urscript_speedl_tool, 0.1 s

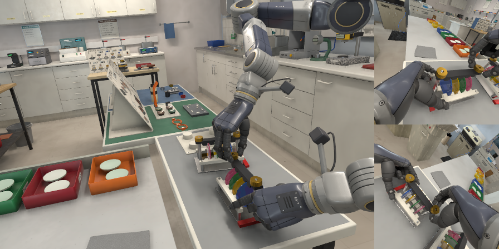R 95 312 590, 0 100 1, -82 0 -57, 25, tips 16 26 125, 24 67 125, 6 66 125, -10 40 63, -22 40 56. L 121 377 478, -21 65 74, 97 1 26, 62, tips 16 5 125, 16 -98 126, 6 -45 63, -11 -43 56, -22 -42 51. Base. Camera 1274, -3 35 94, 100 8 0

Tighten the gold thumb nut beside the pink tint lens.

speedl(in_tool([-0.003, -0.004, 0.005, 0.00, -0.01, -1.34]), a=5) # right
rq_move(188) # right
set_thumb([0.000, 0.000, 0.000]) # right
set_index([0.000, 0.000, 0.000]) # right
set_middle([0.000, 0.000, 0.000]) # right
set_ring([0.000, 0.000, 0.000]) # right
set_little([0.000, 0.000, 0.000]) # right
speedl(in_tool([0.000, 0.000, 0.000, 0.00, 0.00, 0.00]), a=5) # left
rq_move(132) # left
set_thumb([0.000, 0.000, 0.000]) # left
set_index([0.000, 0.000, 0.000]) # left
set_middle([0.000, 0.000, 0.000]) # left
set_ring([0.000, 0.000, 0.000]) # left
set_little([0.000, 0.000, 0.000]) # left
set_base([0.000, 0.000, 0.00])
